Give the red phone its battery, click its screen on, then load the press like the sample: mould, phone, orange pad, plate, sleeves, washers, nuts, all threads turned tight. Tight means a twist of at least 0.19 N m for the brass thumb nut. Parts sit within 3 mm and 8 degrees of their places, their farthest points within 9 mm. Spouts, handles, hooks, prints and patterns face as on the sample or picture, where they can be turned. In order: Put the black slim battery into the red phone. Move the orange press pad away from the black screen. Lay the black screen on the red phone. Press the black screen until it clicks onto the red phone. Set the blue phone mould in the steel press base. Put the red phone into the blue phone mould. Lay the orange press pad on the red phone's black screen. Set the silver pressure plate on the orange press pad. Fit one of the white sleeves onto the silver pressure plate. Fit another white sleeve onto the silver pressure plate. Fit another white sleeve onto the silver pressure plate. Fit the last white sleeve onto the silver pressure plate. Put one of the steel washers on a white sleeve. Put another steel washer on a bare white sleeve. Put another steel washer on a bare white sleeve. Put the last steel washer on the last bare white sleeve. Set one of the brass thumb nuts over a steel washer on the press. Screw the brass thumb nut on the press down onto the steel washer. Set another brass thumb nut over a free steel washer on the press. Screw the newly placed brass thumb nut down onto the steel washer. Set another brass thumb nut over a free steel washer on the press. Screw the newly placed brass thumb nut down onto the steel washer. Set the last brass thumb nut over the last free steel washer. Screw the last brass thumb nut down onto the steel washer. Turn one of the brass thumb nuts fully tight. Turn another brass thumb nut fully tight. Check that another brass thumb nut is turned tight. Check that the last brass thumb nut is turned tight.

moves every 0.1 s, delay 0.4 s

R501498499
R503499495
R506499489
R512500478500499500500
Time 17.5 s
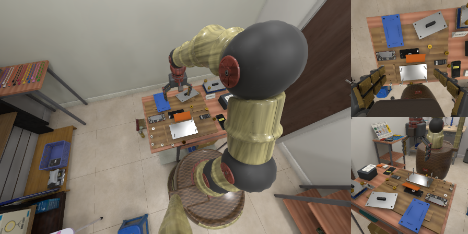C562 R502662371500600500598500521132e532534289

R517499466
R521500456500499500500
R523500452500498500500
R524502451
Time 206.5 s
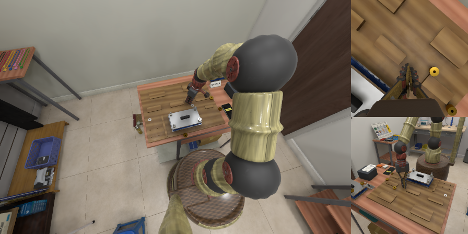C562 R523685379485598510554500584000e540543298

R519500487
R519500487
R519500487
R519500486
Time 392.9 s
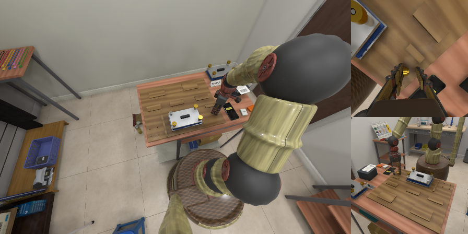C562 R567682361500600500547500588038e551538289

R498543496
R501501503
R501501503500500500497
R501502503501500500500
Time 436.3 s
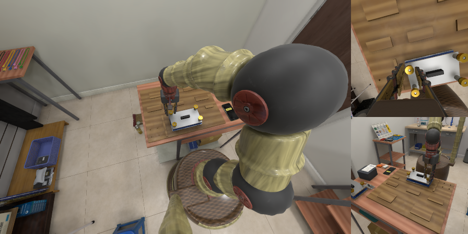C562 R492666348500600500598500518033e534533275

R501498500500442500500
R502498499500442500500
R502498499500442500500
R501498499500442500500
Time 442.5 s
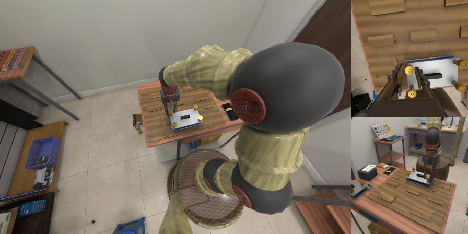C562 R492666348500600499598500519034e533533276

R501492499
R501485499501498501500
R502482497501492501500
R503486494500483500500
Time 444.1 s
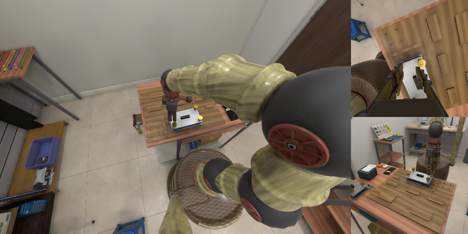C562 R495660337500600500505500600038e540531263

R504504488500459500500
R503510491499469500500
R502513495499482500500
R502513497500493500480
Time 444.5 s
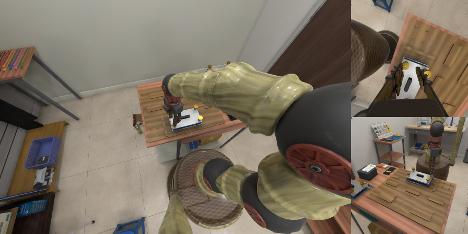C562 R497660331500600500437500578038e542531259

R502508498
hold
hold
R501498500
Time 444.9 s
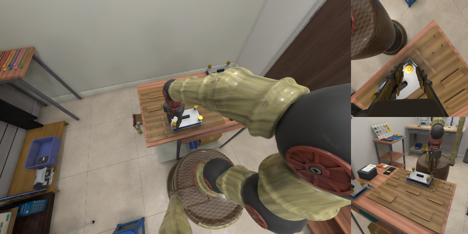C562 R497665328500600500408500540038e543531259

hold
hold
hold
hold
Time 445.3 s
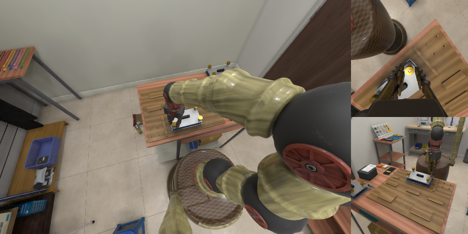C562 R498666328500600500408500540028e542531259

R501498499500500500490
hold
hold
hold
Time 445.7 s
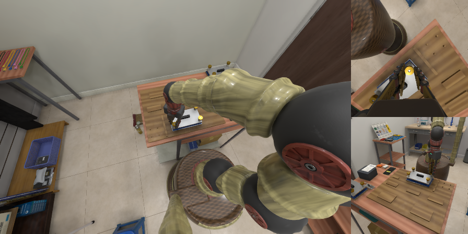C562 R498666328500600500408500540025e542531259

hold
hold
hold
hold
hold
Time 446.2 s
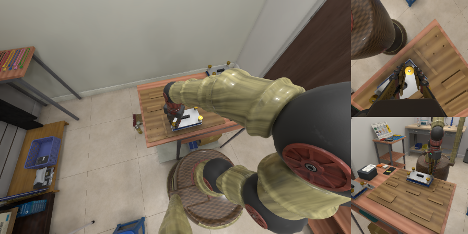C562 R498666328500600500408500540025e542531259

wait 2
R501498499500520500500
R501498499500541500500
R501498499500551500500
R501498499500552500500
R501498499500552500500
R501498499500552500500
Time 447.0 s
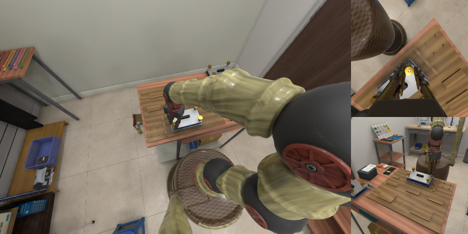C562 R498666328500600500413500549025e542531259

R501498498500552500500
R501498498500552500500
R501498498500552500500
R501497498500552500500
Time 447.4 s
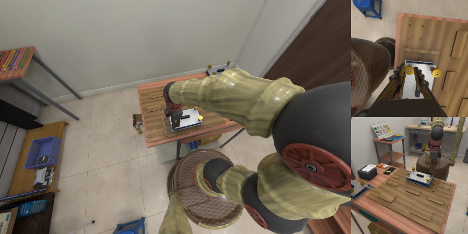C562 R498666328500600500469500595025e542531259

R501497498500552500500
R501497498500553500500
R501497498500553500500
R501497498500550500500
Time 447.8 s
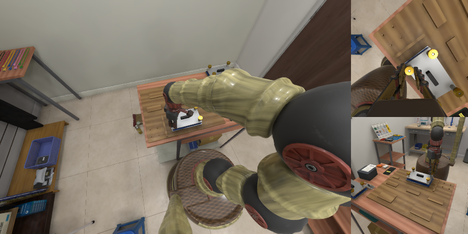C562 R498666327500600500541500591025e542531259

R501497498500533500500
hold
hold
hold
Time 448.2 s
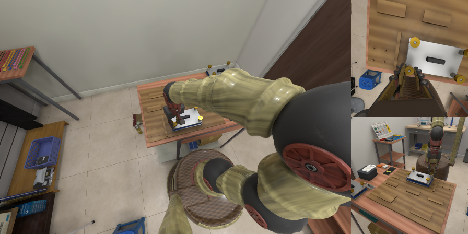C562 R498666327500600500592500539025e542531259

R500497498500523500500
R500497498500545500500
R500497498500555501500
R500497498499552501500
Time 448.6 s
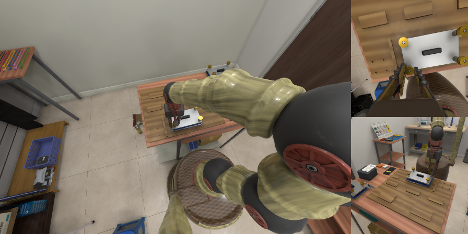C562 R498666327500600500599500512025e542531259

R500497498499535501500
hold
hold
hold
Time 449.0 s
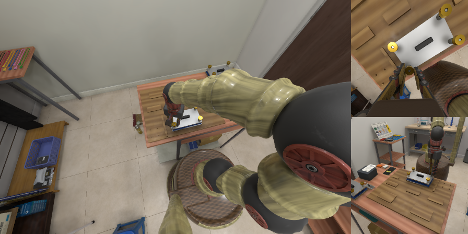C562 R498666327500600501593500464025e542531259

R501498499500501500512
hold
hold
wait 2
R501498500
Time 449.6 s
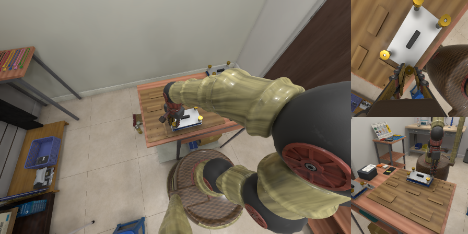C562 R498666327500600500579500438025e542531259

hold
hold
hold
hold
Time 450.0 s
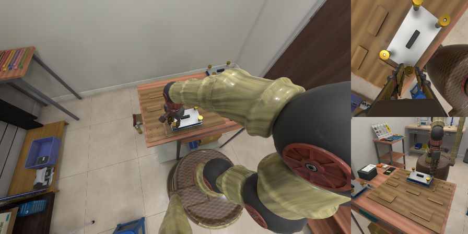C562 R498666327500600500578500438036e542531259

R501491499
R502484500
R510477502501497501500
R520477504500494500500
R535484507500490500500
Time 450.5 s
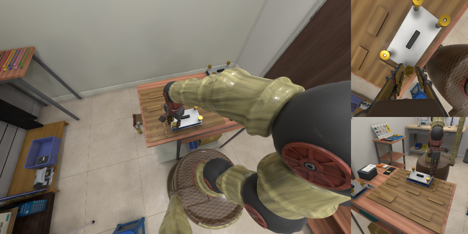C562 R498666328500600500578500438037e542531259

R546493512500487500500
R553498514500484500500
R555499514500484499500
R553501513500484498500
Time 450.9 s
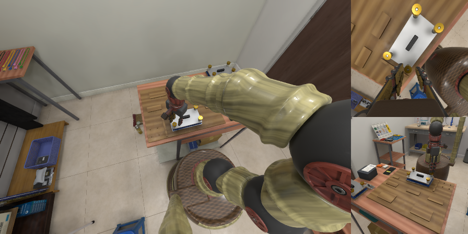C562 R502658329500600500581500441037e545530254

R548505512501486498500
R535512509501490498500
R522517505500494499500
R511518502500496499500
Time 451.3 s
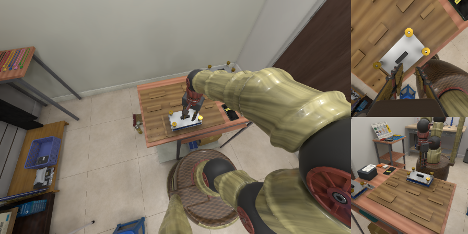C562 R521657334498600500591501459037e545530250

R505515500
R502509499
hold
hold
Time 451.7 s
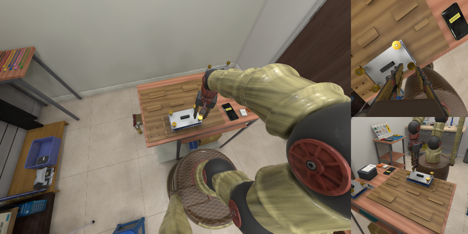C562 R536661338499600499596501473037e543531255

R501499499500500500481
hold
hold
hold
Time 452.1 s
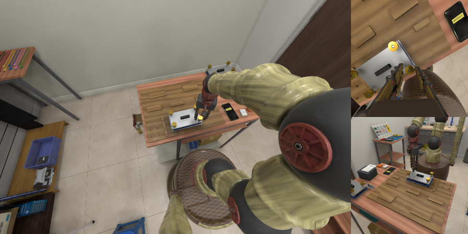C562 R537666338500600500597500474037e543531257

hold
hold
hold
R501498499
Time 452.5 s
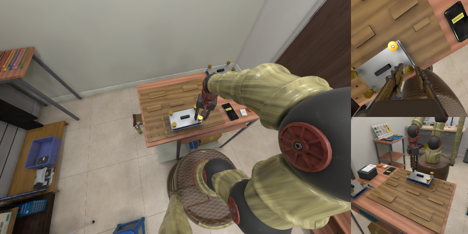C562 R537666338500600500597500475036e543531258

hold
hold
R501498499500500500490
hold
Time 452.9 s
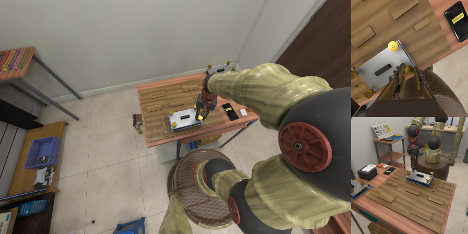C562 R537666338500600500597500475026e543531258

hold
hold
hold
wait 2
R501498499500523500500
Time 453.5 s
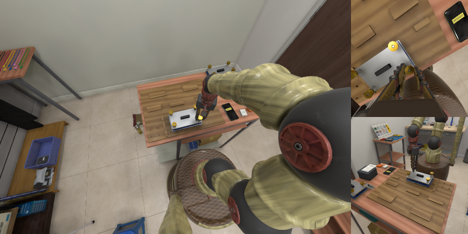C562 R537666338500600500597500475025e543531257

R501498499500546500500
R501498499500557500500
R501498499500553499500
R501498499500535499500
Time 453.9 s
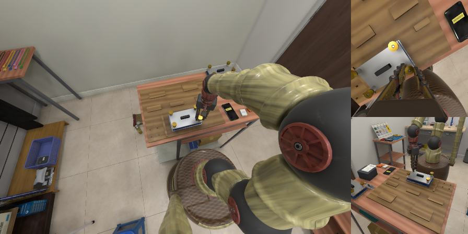C562 R537666338500600500597500475025e543531257

hold
hold
R502498499500502500500
hold
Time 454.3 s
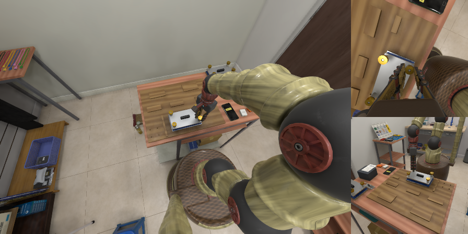C562 R537666338500600500558500419025e543531257

R502498499500502500512
hold
hold
hold
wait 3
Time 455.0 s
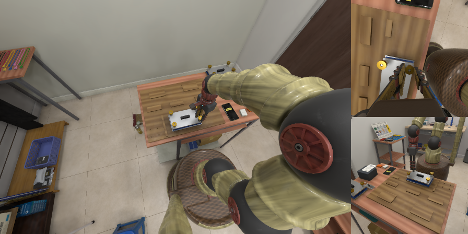C562 R537666338500600500548500412025e543531257

hold
R500499499
hold
hold
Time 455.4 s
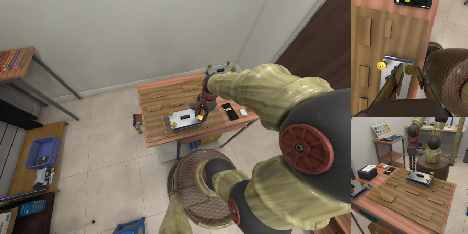C562 R537666338500600500547500412037e543531257

hold
R501492499
R501486500500499500500
R500483505500494500500
R498485510500487500500
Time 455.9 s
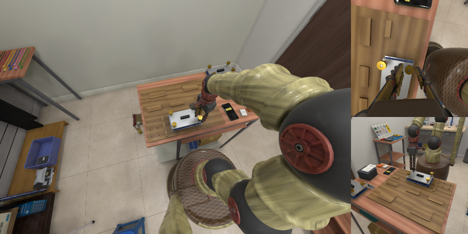C562 R537666338500600500547500412037e543531257

R495490520500476500500
R493496528500466500500
R492499533500460500500
R492500533500459501500
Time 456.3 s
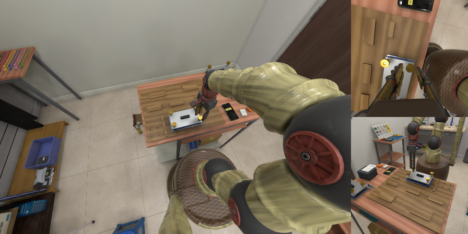C562 R537661340500600500552500415037e543531256

R493504527500466501500
R496510518501476500500
R498513509501487500500
R500512502501495500480
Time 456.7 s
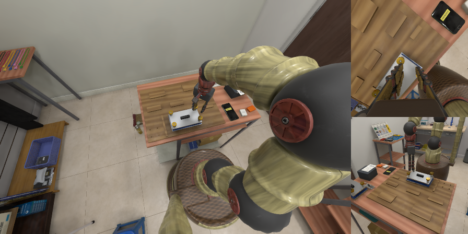C562 R533660351500600500586499449037e543531265

R501507499
R501502499
hold
hold
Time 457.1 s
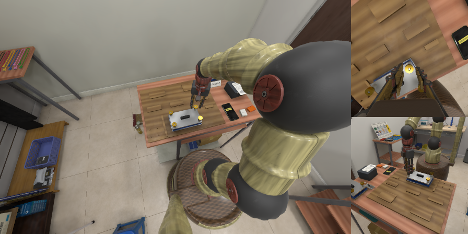C562 R532664358500600499597500477037e541532275

hold
hold
hold
hold
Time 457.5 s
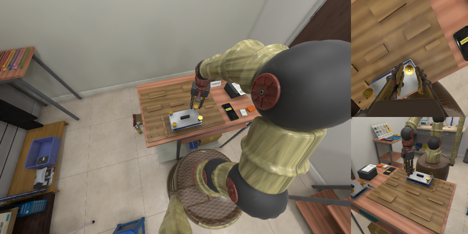C562 R532666358500600500597500477032e541533276

hold
hold
hold
hold
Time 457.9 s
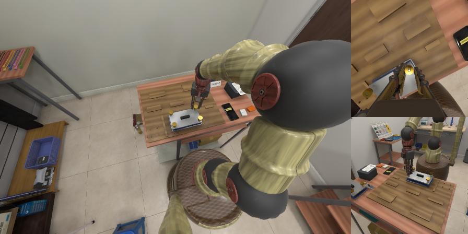C562 R532666358500600500597500477026e541533276

hold
R501499499500522500500
R501499499500545500500
R501499500500557500500
R501499500501555500500
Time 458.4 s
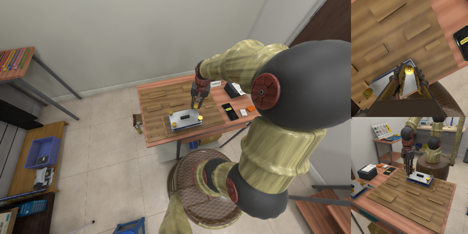C562 R532666358500600500597500477025e541533276

R502499500501537500500
hold
hold
hold
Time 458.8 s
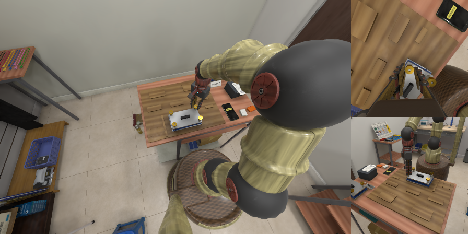C562 R532666358500600499568499427025e541533276

R503499500500502500512
hold
hold
hold
hold
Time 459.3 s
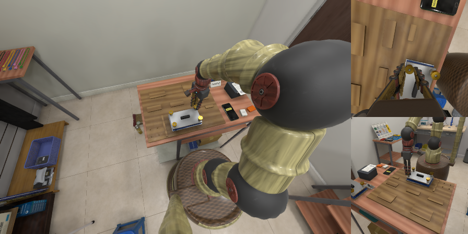C562 R531666358500600500552500415025e541533276

hold
R500498499
hold
hold
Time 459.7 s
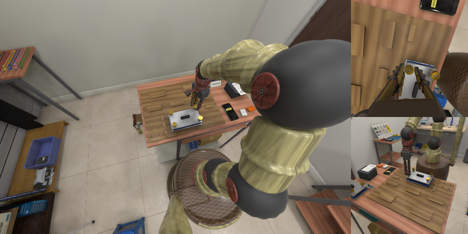C562 R532666359500600500551500414033e541533276

hold
R501493499
R500486499
R496478498500496500500
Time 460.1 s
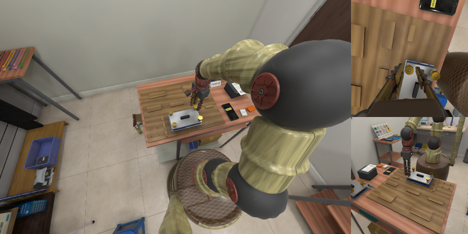C562 R532666359500600500551500414037e541533276

R490476496500491500500
R479482493500481500500
R468491490500472500500
R459498488500464500500
R453499487500459501500
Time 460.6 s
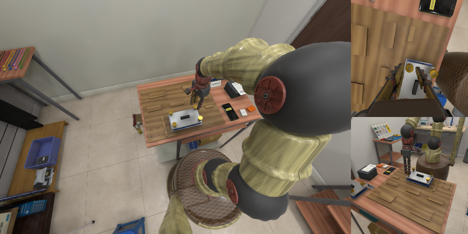C562 R531661358500600500552500415037e541532273

R451499486499457501500
R452500486499458501500
R459502487500463501500
R467506489500469501500
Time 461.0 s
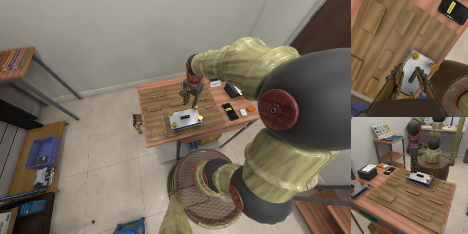C562 R521657356501600500575500434037e540531269

R478512492499479501500
R488517496499488501500
R495518498500495502500
R499514498500498501480
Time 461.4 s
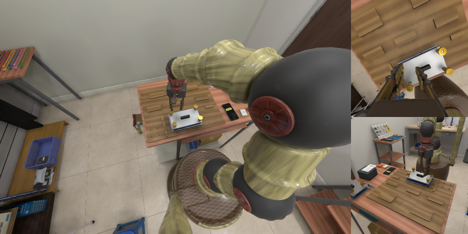C562 R499657349501600500600499493037e537531270

R501507498
hold
hold
hold
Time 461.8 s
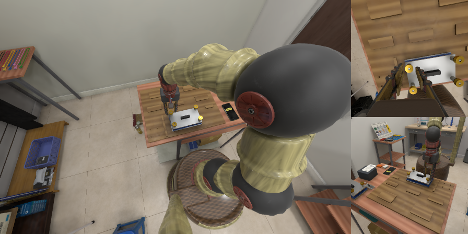C562 R492664348501600500599499514037e534533274

hold
hold
hold
hold
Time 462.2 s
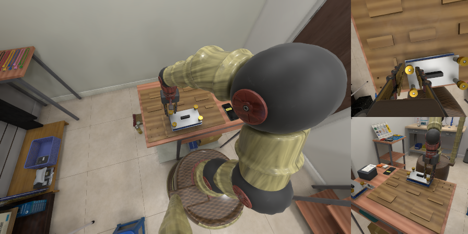C562 R492666347500600500599500515032e533533275

hold
hold
hold
R501499500500523501500
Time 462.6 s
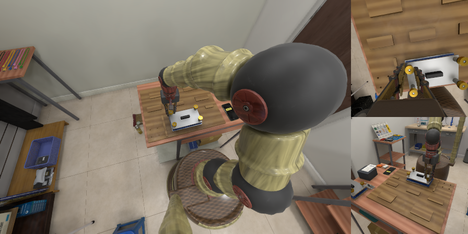C562 R492666347500600500599500515026e533533275

R501499500500546501500
R501499500501557500500
R501499499501554500500
R501499498500536501500
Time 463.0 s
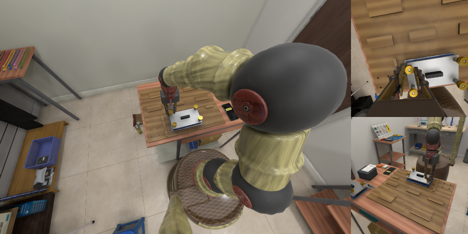C562 R492666347500600500599500515025e533533275

hold
hold
R501498499500501500500
R501498499500501500490
